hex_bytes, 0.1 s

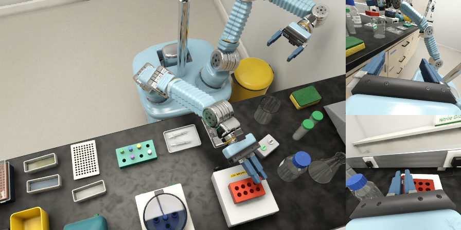R 254 853 239, 51 21 -83, -85 0 -52, 11. L 432 939 784, -75 20 -64, -65 0 76, 94. Camera 1912, 0 89 46, 100 0 0

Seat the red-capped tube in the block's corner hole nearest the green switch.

800800800800800800E8D800800800800800800000
